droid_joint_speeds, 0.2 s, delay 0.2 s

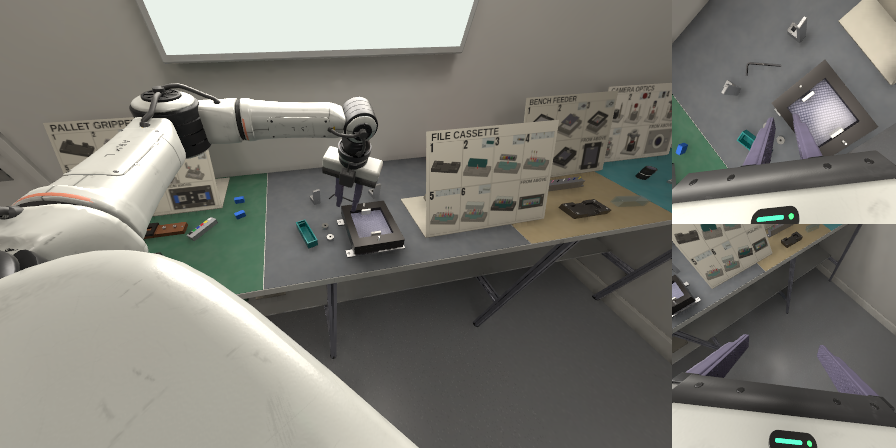R joints 47 130 -12 142 -58 62 36, 326 -327 324, 56 4 -83, 0 -100 -5, 128. L joints 93 48 -96 91 -102 86 61, 548 314 106, 17 18 -97, 30 -95 -12, 33. Torso joints 402. Base. Head 36 45. Camera 135 49 513, 57 42 -71, 59 -80 0

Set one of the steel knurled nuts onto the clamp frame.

[0.02, 0.00, -0.01, 0.01, 0.00, 0.00, -0.01, 0.00, -0.30, 0.14, -0.02, -0.27, 0.21, -0.18, -1.44, 0.74, 0.001, 0.000, 0.000, 0.00, 0.00, 0.00]
